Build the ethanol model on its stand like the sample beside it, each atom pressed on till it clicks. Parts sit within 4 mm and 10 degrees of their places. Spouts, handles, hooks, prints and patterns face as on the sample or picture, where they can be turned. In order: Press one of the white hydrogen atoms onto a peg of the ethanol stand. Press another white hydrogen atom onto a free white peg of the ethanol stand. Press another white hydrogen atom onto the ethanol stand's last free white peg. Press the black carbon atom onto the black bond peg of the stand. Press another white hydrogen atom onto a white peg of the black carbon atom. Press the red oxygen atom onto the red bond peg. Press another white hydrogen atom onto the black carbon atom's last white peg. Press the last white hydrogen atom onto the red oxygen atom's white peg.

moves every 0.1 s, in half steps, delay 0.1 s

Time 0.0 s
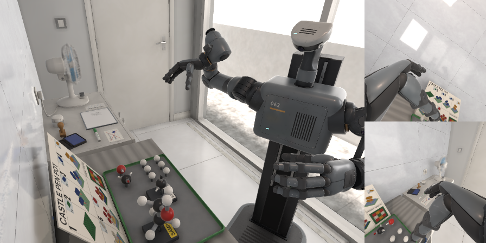C529 R492582487455578456423491563096t517487622i529606624m506607625r482607621e537600563 L554580349413519545549527583096t517513622i529394624m506393625r482393621e675631369

hold
R500496500 L500496500
R500488500e500488500 L500488500e500488500
R500476500e502476499 L500476500e501476502
R500464500e503464501 L500464500e501464502
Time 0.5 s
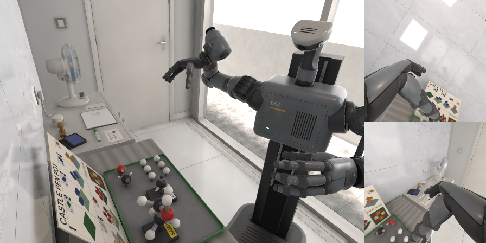C529 R492580487455578456423491563096t517487622i529606624m506607625r482607621e537599563 L554578349413519545549527583096t517513622i529394624m506393625r482393621e675630369

R501456502e500456500 L501456502e500456500
R500446500e495450498 L500446500e500450496
R500446500e492448497 L500444500e500450494
R500456500e497456499 L500456500e499458498
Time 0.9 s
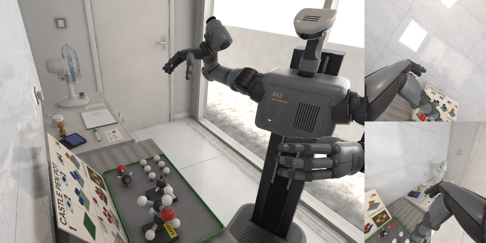C529 R492571487455578456423491563096t517487622i529606624m506607625r482607621e536590563 L554569349413519545549527583096t517513622i529394624m506393625r482393621e675621369

R500460500e500460500 L500462500e500462500
R502462499e500462500 L500462500e501462502
R502460499e502460499 L502460499e501460502
R500460500e503460501 L502460499e501460502
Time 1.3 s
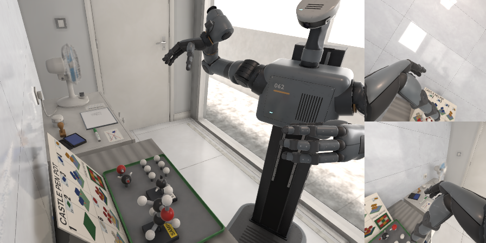C529 R492561487455578456423491563096t517487622i529606624m506607625r482607621e536581563 L554558349413519545549527583096t517513622i529394624m506393625r482393621e675612368

R500458500e500458500 L500458500e500458500
R500458500e500460500 L500458500e500458500
R500456500e500458500 L500458500e500456500
R500458500e501458502 L500458500e500456500
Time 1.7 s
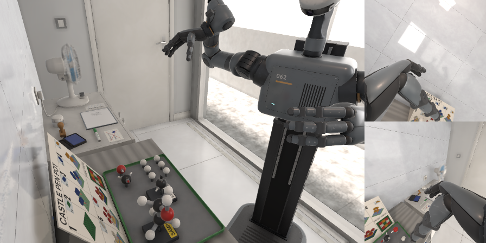C529 R492552487455578456423491563096t517487622i529606624m506607625r482607621e536572563 L554549349413519545549527583096t517513622i529394624m506393625r482393621e675603368

R500460500e503458501 L500458500e500458500
R500458500e500458500 L500458500e500458500
R500458500e500458500 L500458500e500458500
R500464500e505464502 L500466500e502462504
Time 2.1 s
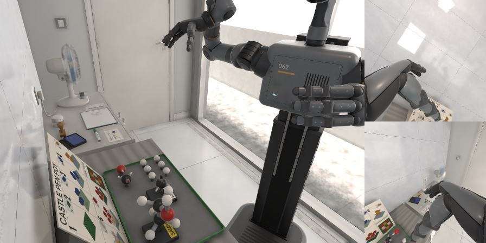C529 R492542487455578456423491563096t517487622i529606624m506607625r482607621e536562563 L554540349413519545549527583096t517513622i529394624m506393625r482393621e675593368

R500476500e508474503 L500476500e502472506
R500488500e505486502 L501488502
hold
hold
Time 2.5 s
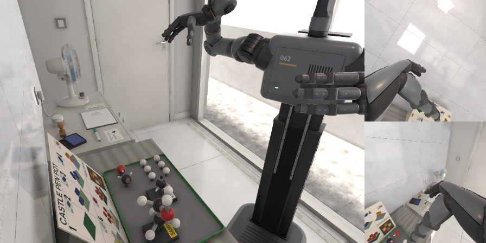C529 R492538487455578456423491563096t517487622i529606624m506607625r482607621e537556563 L554536349413519545549527583096t517513622i529394624m506393625r482393621e675587369

hold
B501500494
B504500482
R501500502 B507500464
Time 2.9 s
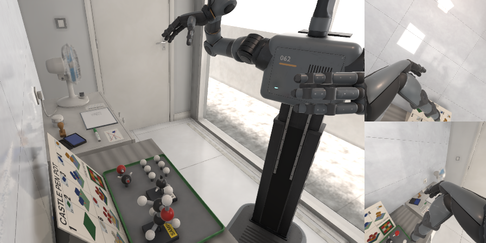C529 R492538488455578456423491564096t517487622i529606624m506607625r482607621e537556563 L553536350413519546550527582096t517513622i529394624m506393625r482393621e675587369

L496500500 B509500448
R496502502 L492500501 B511499437
R497500503 B513499432
B514499430
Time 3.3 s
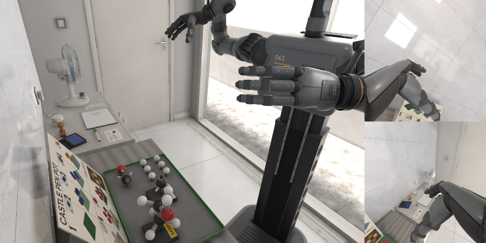C529 R493538505448578464434491575096t517487622i529606624m506607625r482607621e548557571 L531536359422519559562527573096t517513622i529394624m506393625r482393621e657587360

L500500500 B513499433
B511499439
B509499451
B507500466
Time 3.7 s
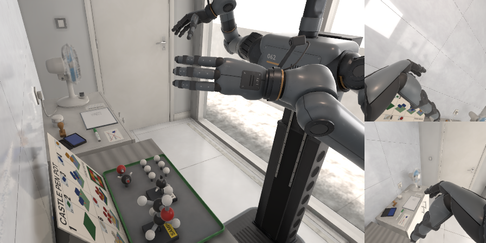C529 R497538526442578475450491586096t517487622i529606623m506607625r482607621e565557580 L505536375435519573575527560096t517513622i529394624m506393625r482393621e629587351

L504498498 B504500482
R501498497
R502498495 L505500496
hold
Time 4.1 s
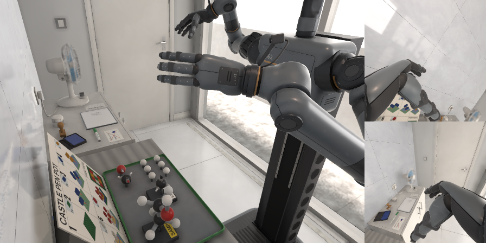C529 R499538531441578477454491589096t517487622i529606623m506607625r482607621e571557582 L500536379439519577578527556096t517513622i529394624m506393625r482393621e619587349

R500500500
hold
hold
hold
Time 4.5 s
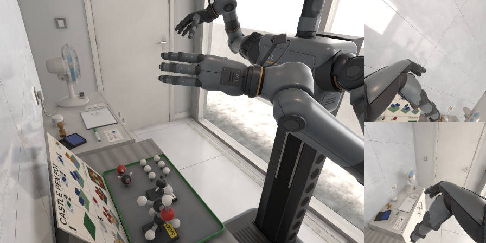C529 R499538530441578477454491588096t517487622i529606623m506607625r482607621e570556582 L500536379438519576578527556096t517513622i529394624m506393625r482393621e620587349

hold
hold
Lr500502500
Lr502520501
Lr504551488
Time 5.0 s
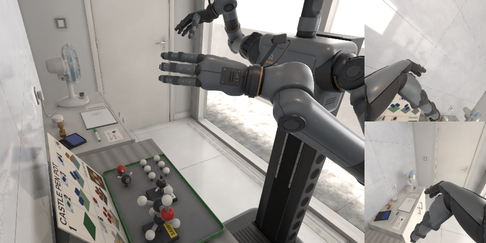C529 R499538530441578477454491588096t517487622i529606623m506607625r482607621e570556582 L501536379438519576578527556096t517513622i529394624m506393625r482393621e620587349

Lr505562459
Lr503545449
hold
hold
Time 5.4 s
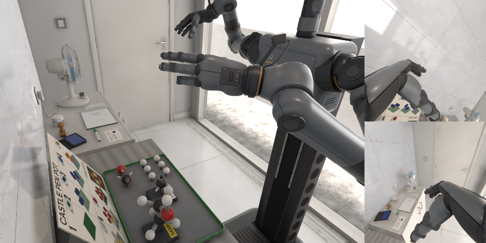C529 R499538530441578477454491589096t517487622i529606623m506607625r482607621e570556582 L500536379438519576578527556096t517513622i529394623m506393625r487458586e620587349

Lr500500494
Lr500499496
Rr500499500
Rr502480501
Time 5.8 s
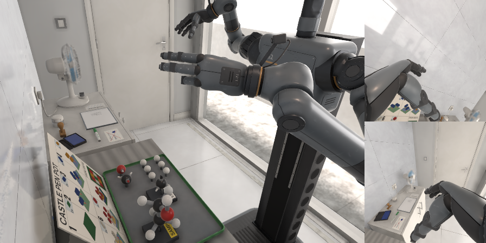C529 R499538530441578477454491589096t517487622i529606623m506607625r482607621e570556582 L500536379438519576578527556096t517513622i529394624m506393625r487460568e620587349

Rr504448488
Rr505437458
Rr503457448
Rr501484459
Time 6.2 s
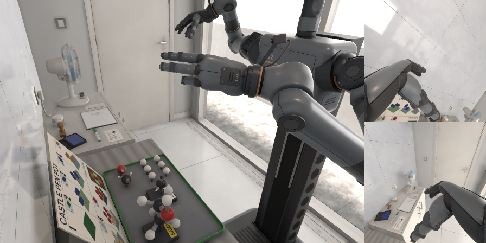C529 R499538530441578477454491589096t517487622i529606623m506607625r486556609e570556582 L500536379438519576578527556096t517513622i529394624m506393625r487460567e620587349

hold
Rr500500494
hold
R499502498498500501500
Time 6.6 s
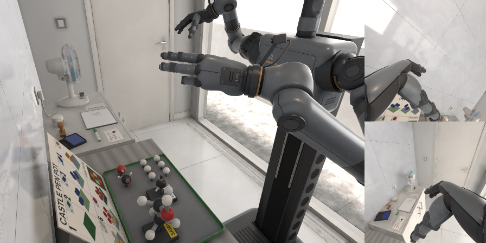C529 R499538530441578477454491589096t517487622i529606623m506607625r487540568e570556582 L500536379438519576578527556096t517513622i529394624m506393625r487460567e620587349

R494504491494498500500
R489506483489496500500
R482510473483492500500
R477514464475490502500
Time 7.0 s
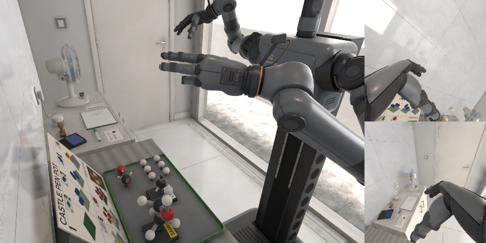C529 R498539528441576473453495588096t517487622i529606623m506607625r487540567e570557582 L501536379438519576578527556096t517513622i529394624m506393625r487460567e620587349

R475518454466490501500e492512497
R473520444458490498500e493506499
R474522435453490495500
R474520426443490493500
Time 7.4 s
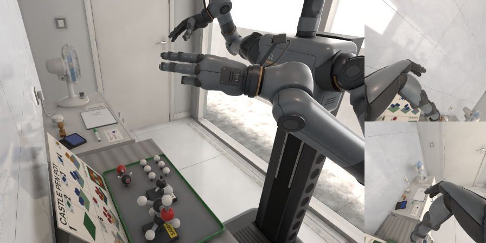C529 R493542517444567451447516583096t517487622i529606623m506607625r487540567e568559581 L500536379438519576578527556096t517513622i529394624m506393625r487460567e620587349

R476520419435490490500
R476518415429492484500e483520494
R479516411421496476500e483518494
R483512410416500467500e481522495
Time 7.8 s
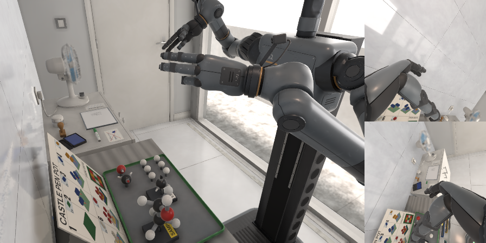C529 R488545499453542422445555562096t517487622i529606623m506607625r487540567e563562580 L500536379438519576578527556096t517513622i529394624m506393625r487460567e620587349

R485508411411502461500e476526488
R484506418409506451500e477528490
R481506426408510443500e478526487
R477508432406514432500e478526487
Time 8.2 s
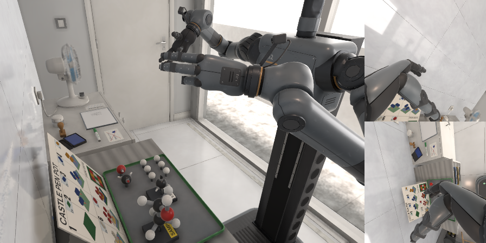C529 R485545482458503409464591520096t517487622i529606623m506607625r487540567e558567578 L500536379438519576578527556096t517513622i529394624m506393625r487460567e620587349

R471512440407516425500e477526486
R466520447410518418500e474526485
R460530456415520412500e474526483
R456544462417522408500e476524484
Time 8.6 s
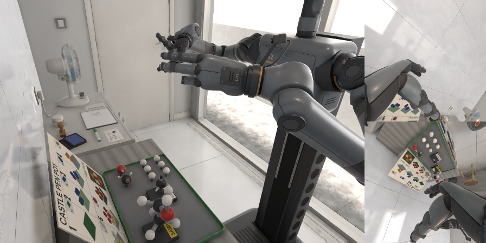C529 R477546467437469428519583448096t517487622i529606623m506607625r487540567e553572575 L500536379438519576578527556096t517513622i529394624m506393625r487460567e620587349

R456560466420524405500e479524485
R458572472427524405500e478522483
R464586476431526405500
R471598477436528405500
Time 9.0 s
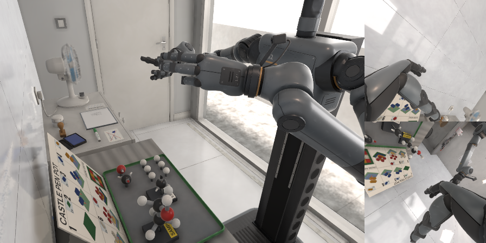C529 R468556460414485452544524413096t517487622i529606623m506607625r487540567e547577572 L500536379438519576578527556096t517513622i529394624m506393625r487460567e620587349

R478604479442530411500
R487610484448532415500e481514484
R495614489453534422500e484512487
R501614493459534426500e484510487
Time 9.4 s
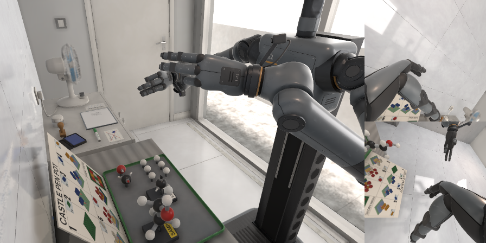C529 R462579456411530467518458411096t517487622i529606623m506607625r487540567e543580569 L500536379438519576578527556096t517513622i529394624m506393625r487460567e620587349

R510610498465534434500e485506489
R516606502471534440500e485504491
R518598508477534449500e485504491
R522588511482532456500e486502493
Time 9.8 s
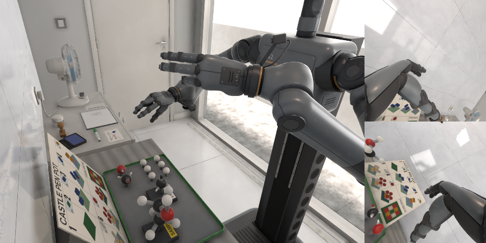C529 R463608454433569473463437432096t517487622i529606623m506607625r487540567e540583566 L500536379438519576578527556096t517513622i529394624m506393625r487460567e620587349

R522578513485528463500e489500494
R522568513490526470500e491502493
R520556511492522475500e493504494
R517544510494516481500e494502496
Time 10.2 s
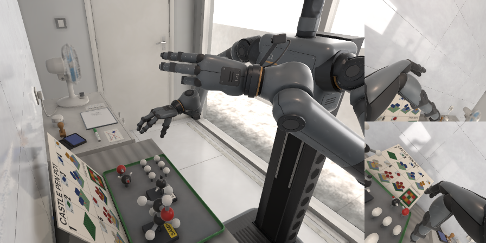C529 R468626457450584477432446451096t517487622i529606623m506607625r487540567e538584564 L500536379438519576578527556096t517513622i529394624m506393625r487460567e620587349

R512532508497512486500e495500498
R507518506499508492500e495498498
R503506503
hold
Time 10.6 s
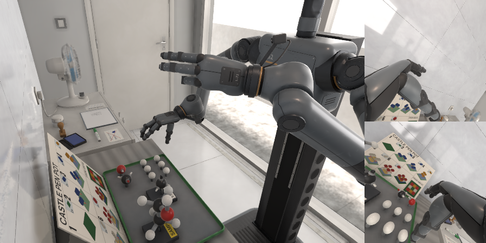C529 R471633458458588478422452459096t517487622i529606623m506607625r487540567e537584563 L500536379438519576578527556096t517513622i529394624m506393625r487460567e620587349

hold
R500500500
hold
L499498503506500500500
L499494507515502500500
L497492510523504499500e496504502
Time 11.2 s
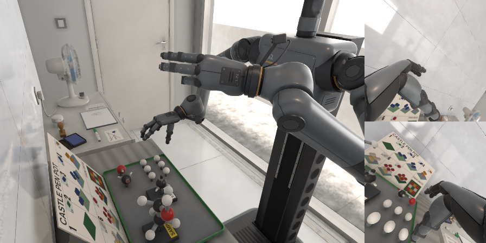C529 R472634458458588479422453459096t517487622i529606623m506607625r487540567e537584563 L500536379438518577578526557096t517513622i529394623m506393625r487460567e619587349

L494490513530506499500e496502502
L493486514539506499500e495504504
L493482516549508499500e492510507
L493482516557510496500e492512507
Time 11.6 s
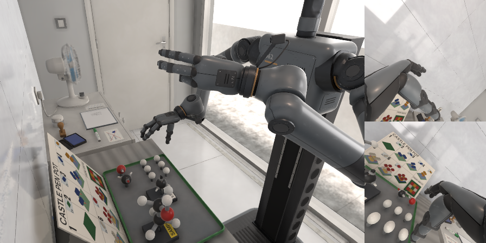C529 R472634458458588479422453459096t517487622i529606623m506607625r487540567e537584563 L499533382441500581580513558096t517513622i529394623m506393625r487460567e618588350

L493482514565512495500e490512508
L491482510573514494500e489512511
L490484506581516493500e489514511
L486488503585518491500e487514512
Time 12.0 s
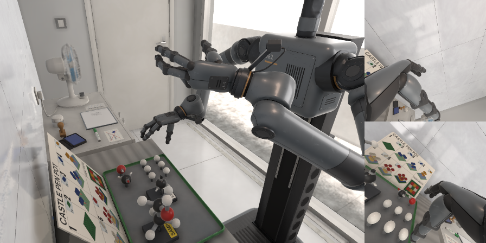C529 R472634458458588479422453459096t517487622i529606623m506607625r487540567e537584563 L498527385448463577585483550096t517513622i529394623m506393625r487460567e616591351

L485494500591520491500
L483500494597522489500
L482510492602524487500
L478522489606526485500
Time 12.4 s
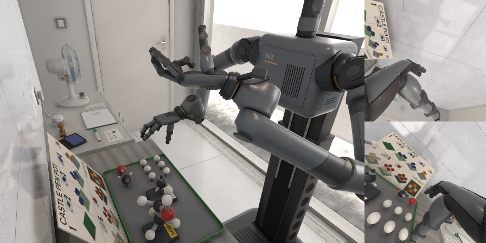C529 R472634458458588479422453459096t517487622i529606623m506607625r487540567e537584563 L495525384453427550588457521096t517513622i529394623m506393625r487460567e613594355

L474534489609526486500e483516518
L471546492611526485500e483514516
L470558495613526486500e484512515
L470574499615524486500e485512517
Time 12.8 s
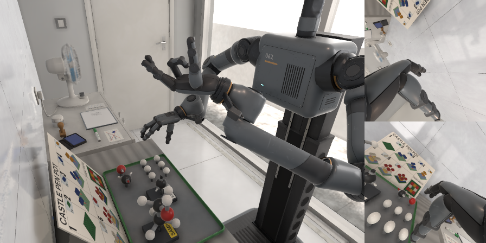C529 R472634458458588479422453459096t517487622i529606623m506607625r487540567e537584563 L489531379447417485580457459096t517513622i529394623m506393625r487460567e610598358

L470584506615522486500e483512518
L471592514614518484500e483512516
L474598521612514485500e483510516
L478606531609510486500e483508518
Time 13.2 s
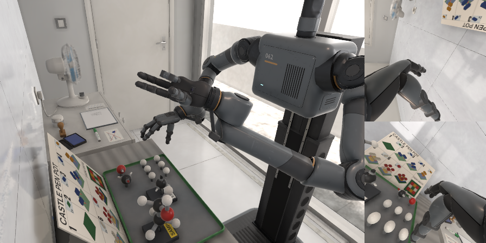C529 R472634458458588479422453459096t517487622i529606623m506607625r487540567e537584563 L482550378434459437569501427096t517513622i529394623m506393625r487460567e606601362

L484610535604504486500e485508517
L490608539600498485500e484508515
L496606543594494486500e484508515
L501602545587490486500e484506515
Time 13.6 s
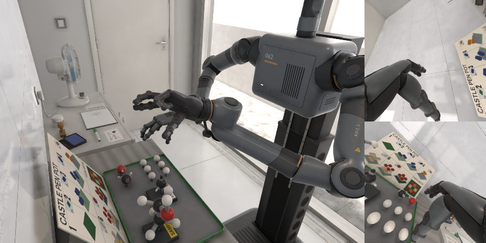C529 R472634458458588479422453459096t517487622i529606623m506607625r487540567e537584563 L478576385431521431569548446096t517513622i529394623m506393625r487460567e603603366

L507594545579486487500e486506514
L512588545571482489500e486506514
L515582543563480490500e488504513
L518572538556480490500e487502512
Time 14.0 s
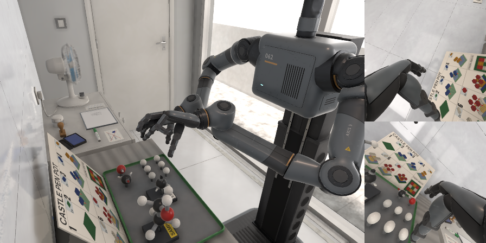C529 R472634458458588479422453459096t517487622i529606623m506607625r487540567e537584563 L479599395441563450577562488096t517513622i529394623m506393625r487460567e600604369

L518564534547480489500e489502511
L518554529539480491500e491504510
L517544526532482494500e492502507
L515536522526486494500e494502507
